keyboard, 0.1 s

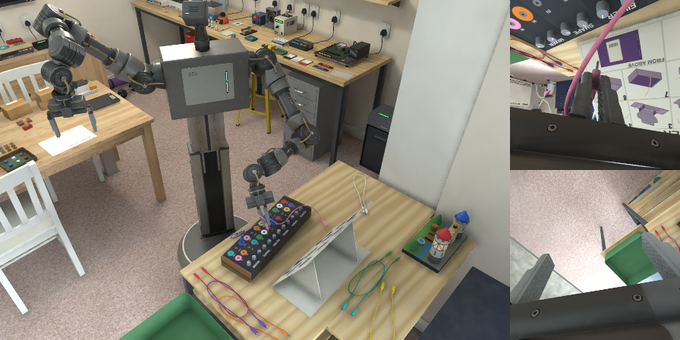R -631 727 1158, 0 100 0, 96 0 28, 110. L 26 1145 1111, 25 71 -66, 97 -18 18, 9. Base. Camera 2115, -1 62 79, 100 2 0

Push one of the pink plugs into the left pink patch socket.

L> a19 f9 w9 k1 q2 j2 x9
